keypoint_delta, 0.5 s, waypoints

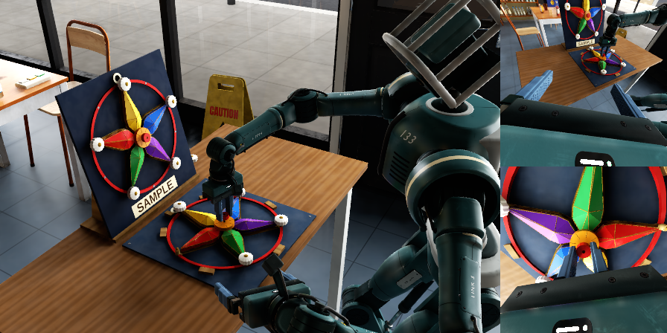R -86 910 1210, 0 100 0, -73 0 -68, 25. L -8 685 703, -42 36 84, 91 13 40, 110. Base. Camera 975, -1 53 85, 100 1 0

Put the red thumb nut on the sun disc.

R500510499494499495507499507 L500500500 B500500500
